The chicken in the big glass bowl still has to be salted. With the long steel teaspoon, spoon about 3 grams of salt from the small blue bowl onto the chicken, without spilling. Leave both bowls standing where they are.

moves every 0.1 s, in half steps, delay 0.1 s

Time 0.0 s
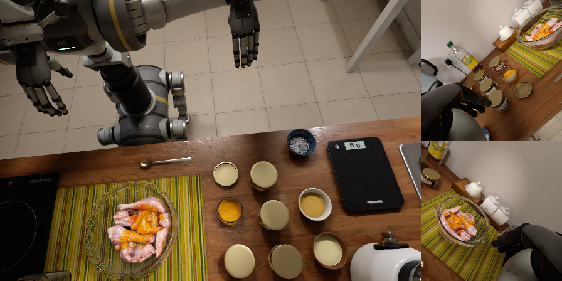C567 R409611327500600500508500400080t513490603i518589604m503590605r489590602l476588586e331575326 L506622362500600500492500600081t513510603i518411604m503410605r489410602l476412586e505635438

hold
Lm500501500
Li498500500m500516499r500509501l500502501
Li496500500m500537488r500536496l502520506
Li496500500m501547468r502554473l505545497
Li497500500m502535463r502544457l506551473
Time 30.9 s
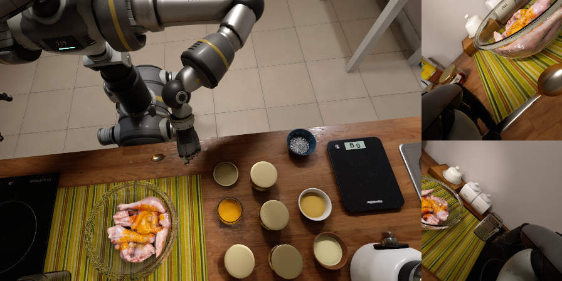C567 R376611313500600500508500400080t513490603i518589604m503590605r489590602l476588586e296583331 L470670312501600501484499599000t515472590i516455591m506463554r492465549l482465544e514622399

L563438514507492496500
L576454517509490496500
L587470521511486495500
L596486523513484495500
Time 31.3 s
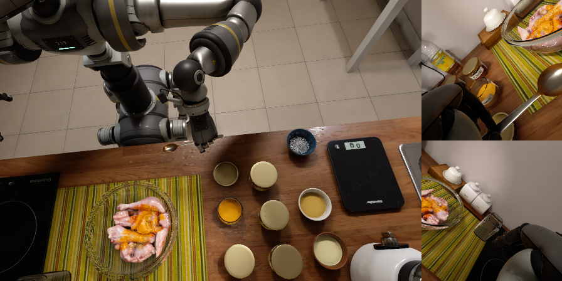C567 R376611313500600500508500400080t513490603i518589604m503590605r489590602l476588586e296583331 L486658315503600507476494597000t515472590i516455591m506463554r492465549l482465544e514631405

L602496524513484495500e496524519
L606500523515482494500
L606502523515482494500
L606500523513482493500
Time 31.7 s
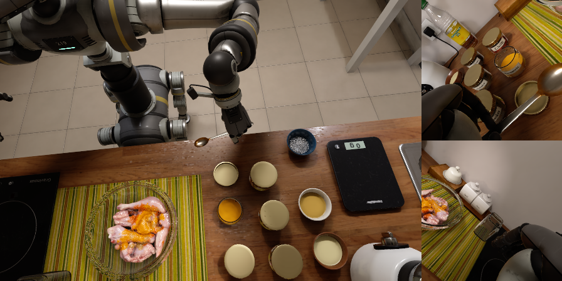C567 R376611313500600500508500400080t513490603i518589604m503590605r489590602l476588586e296583331 L508657321505598518464485592000t515472590i516455591m506463554r492465549l482465544e513635408

L606500525513482493500
L606500525515484493500
L606500523515484494500
L606500523513482495500
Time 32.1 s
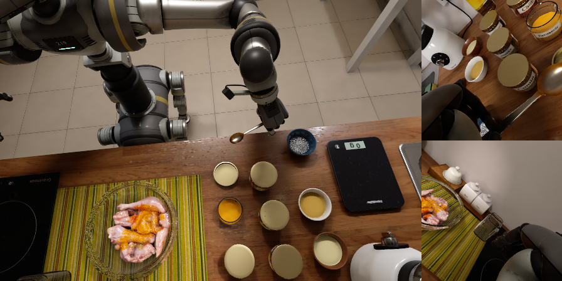C567 R376611313500600500508500400080t513490603i518589604m503590605r489590602l476588586e296583331 L532657327505595529452477584000t515472590i516455591m506463554r492465549l482465544e513634408

L604502523513484493500
L602506524513484493500
L598512523513484495500
L593516520513486495500
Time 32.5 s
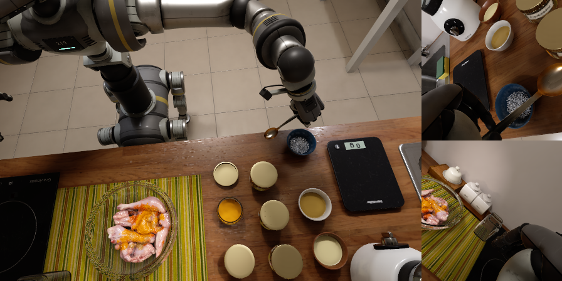C567 R376611313500600500508500400080t513490603i518589604m503590605r489590602l476588586e296583331 L554658333504592539440471575000t515472590i516455591m506463554r492465549l482465544e514629404

L586518519511486493500
L573518516509488494500
L560516513507492496500
L541512509505494497500
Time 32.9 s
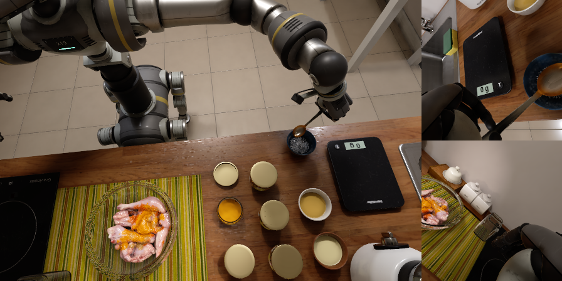C567 R376611313500600500508500400080t513490603i518589604m503590605r489590602l476588586e296583331 L572661338503588547433467566000t515472590i516455591m506463554r492465549l482465544e514620398

L524508505
L511504502
hold
hold
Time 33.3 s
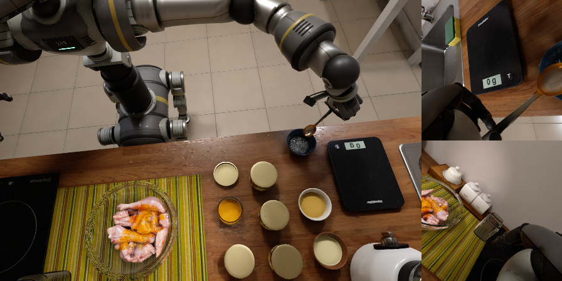C567 R376611313500600500508500400080t513490603i518589604m503590605r489590602l476588586e296583331 L577663339503587549431466564000t515472590i516455591m506463554r492465549l482465544e514618396

hold
L502498500507502484500
L503498497516504470500
L499502494520502469500
L494504493520500473500
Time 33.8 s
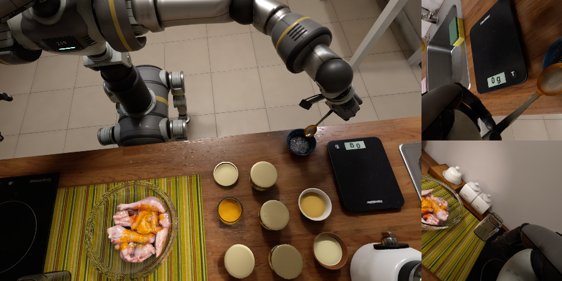C567 R376611313500600500508500400080t513490603i518589604m503590605r489590602l476588586e296583331 L577662338516582555428472563000t515472590i516455591m506463554r492465549l482465544e514619396

L492502494519500477500
L490502494516500482500
L490502492513500485500e497500486
L492502492513500485500e497500486
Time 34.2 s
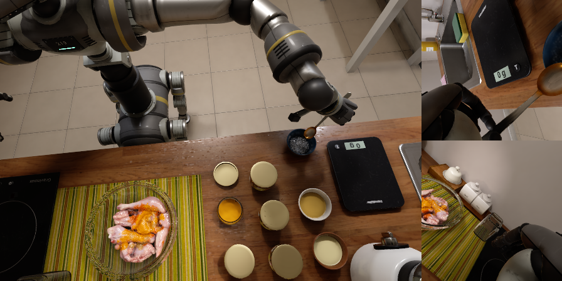C567 R376611313500600500508500400080t513490603i518589604m503590605r489590602l476588586e296583331 L576663337528570565423475559000t515472590i516455591m506463554r492465549l482465544e514618393

L490508490514500482500e498492482
L485512489516502480500
L488518491513500485500
L490526492506500492500
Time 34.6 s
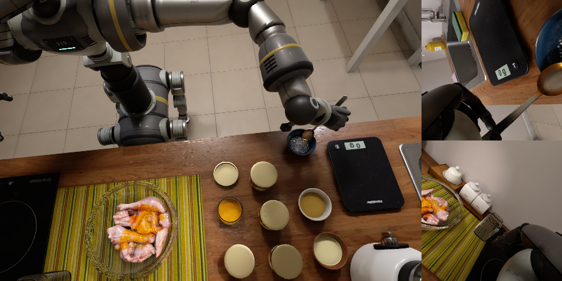C567 R376611313500600500508500400080t513490603i518589604m503590605r489590602l476588586e296583331 L574664335537558572421480557000t515472590i516455591m506463554r492465549l482465544e513616389

L495528497498500502500
L500526500492500510500
L500520500489500513500
L498516498491500512500
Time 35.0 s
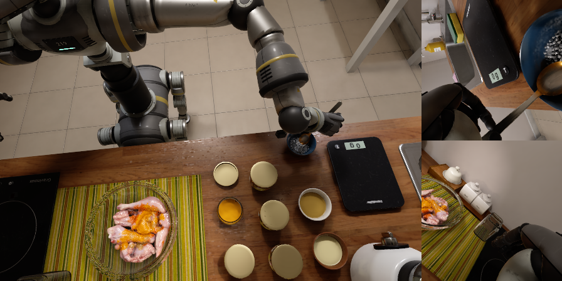C567 R376611313500600500508500400080t513490603i518589604m503590605r489590602l476588586e296583331 L573670335536561571421479558000t515472590i516455591m506463554r492465549l482465544e513616389

L497512497490500510500
L497510497490500510500
L498510498490500510500
L498510498491500512500
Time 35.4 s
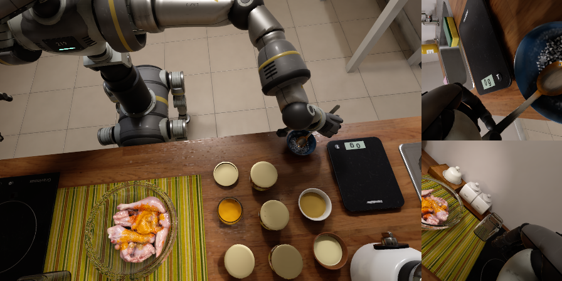C567 R376611313500600500508500400080t513490603i518589604m503590605r489590602l476588586e296583331 L572673334530569566423476559000t515472590i516455591m506463554r492465549l482465544e513618390

L500510498491500512500
L500510498491500512500
L498508500490500510500
L500508500492500510500
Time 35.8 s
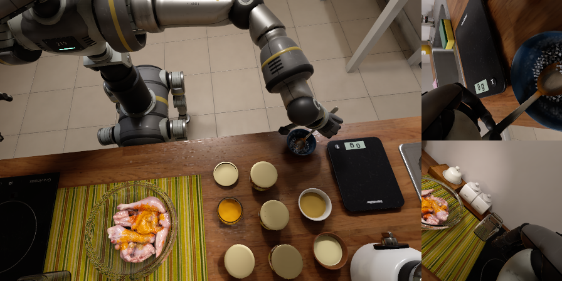C567 R376611313500600500508500400080t513490603i518589604m503590605r489590602l476588586e296583331 L572675333523576561425474561000t515472590i516455591m506463554r492465549l482465544e514619392

L500508500492500510500
L500506498491500512500
L500506500489500515500
L500504500487500515500
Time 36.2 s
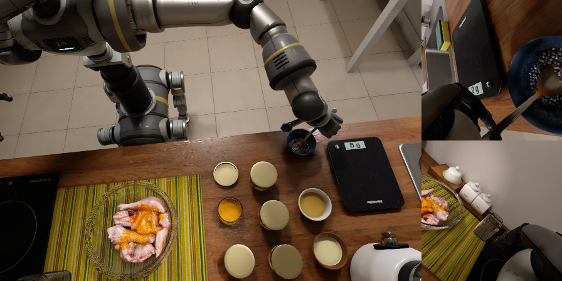C567 R376611313500600500508500400080t513490603i518589604m503590605r489590602l476588586e296583331 L571677333516582556428472563000t515472590i516455591m506463554r492465549l482465544e514620394

L500502502484500518500
L500498502482500521500
L502496502484500520500
L502494502486500518500
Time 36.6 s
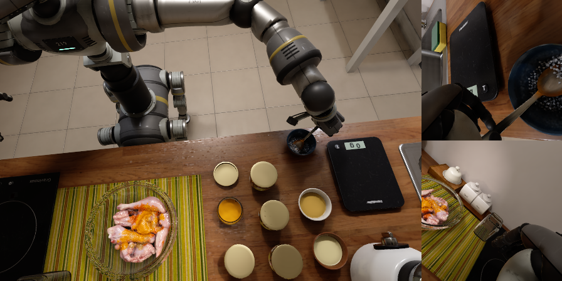C567 R376611313500600500508500400080t513490603i518589604m503590605r489590602l476588586e296583331 L571677333504589545432470567000t515472590i516455591m506463554r492465549l482465544e514621396

L505492503488500517500
L507492505487500515500
L507492505487500515500
L506494507489500515500
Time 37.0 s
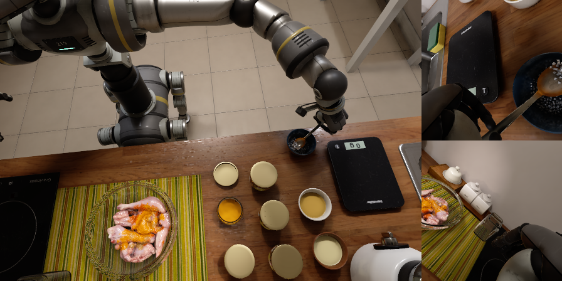C567 R376611313500600500508500400080t513490603i518589604m503590605r489590602l476588586e296583331 L572676334493593536436468570000t515472590i516455591m506463554r492465549l482465544e514622397

L508492506487500515500
L508492508485500516500
L510492508486500518500
L508494506488500517500
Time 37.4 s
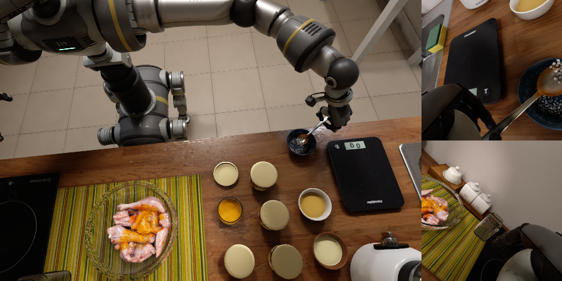C567 R376611313500600500508500400080t513490603i518589604m503590605r489590602l476588586e296583331 L573674335482595526440468573000t515472590i516455591m506463554r492465549l482465544e514622397

L505492505487500515500
L505490505489500515500
L505490505489500515500
L504490501491500512500
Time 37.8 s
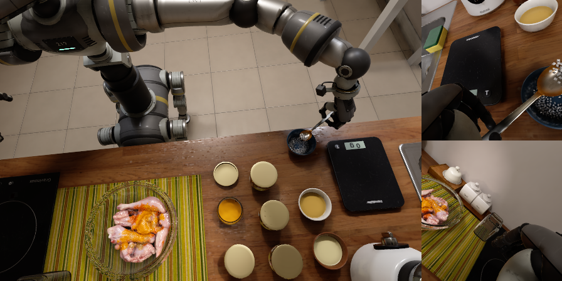C567 R376611313500600500508500400080t513490603i518589604m503590605r489590602l476588586e296583331 L574672336470594518444468576000t515472590i516455591m506463554r492465549l482465544e514620394

L502488502492500510500
L502488502492500508500
L502492502495500505500
hold
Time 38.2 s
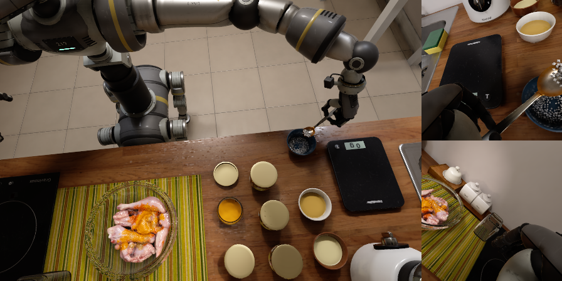C567 R376611313500600500508500400080t513490603i518589604m503590605r489590602l476588586e296583331 L575670336464592512446469578000t515472590i516455591m506463554r492465549l482465544e514619391

hold
hold
hold
hold
